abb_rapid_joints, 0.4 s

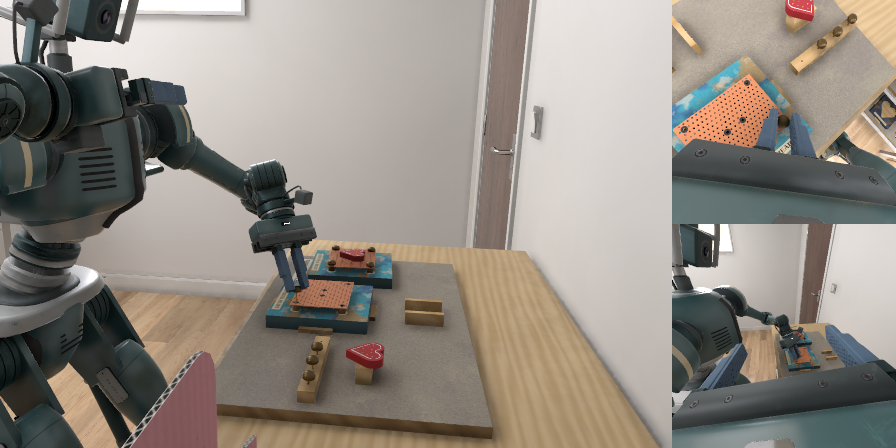R joints 32 44 25 113 -44 93 -39, 322 -258 416, 3 100 -7, 97 -1 24, 110. L joints 41 44 -52 131 -132 80 24, 407 91 92, 41 -38 -83, -70 -71 -1, 18. Torso joints 363. Base. Camera 707 -846 458, -23 94 -25, 97 24 2
T_ROB_R: MoveAbsJ [32.1,44.0,24.6,113.4,-43.8,93.1,-38.6], vmax, fine, tool0;
T_ROB_R: g_MoveTo 110.0;
T_ROB_L: MoveAbsJ [40.7,44.2,-52.1,131.3,-131.6,79.6,24.4], vmax, fine, tool0;
T_ROB_L: g_MoveTo 17.6;
Set_torso [362.8];
Set_base [0.0,0.0,0.0];

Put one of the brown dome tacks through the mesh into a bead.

T_ROB_L: MoveAbsJ [39.4,44.5,-52.6,130.8,-132.9,78.2,23.9], vmax, fine, tool0;
T_ROB_L: g_MoveTo 9.9;
